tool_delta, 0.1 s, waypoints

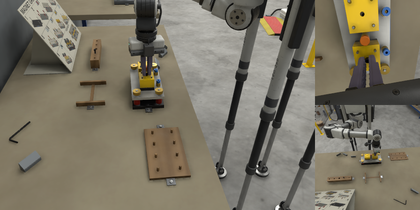R -29 498 895, 0 100 0, 97 0 24, 8. Base. Camera 608, 1 58 81, 100 -2 0

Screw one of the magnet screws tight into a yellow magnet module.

R500500500500500581492 B501500500
